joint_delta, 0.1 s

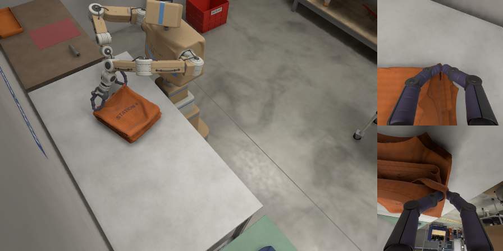R joints 110 24 -108 110 -44 18 -16, 350 -38 122, -9 50 -86, -95 -29 -7, 0, tips 0 -1 144, 0 10 149. L joints 109 -14 -120 58 -62 -4 -85, 588 40 123, 58 4 -81, 29 -95 16, 0, tips 0 11 146, 0 -4 146. Torso joints 443. Base. Camera 849 1259 1558, -37 -45 -82, -80 60 3

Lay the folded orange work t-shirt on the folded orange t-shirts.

R487510497501510495488500t500528480i500449458 L491495495492505497499500t500466478i500544463 B500500500
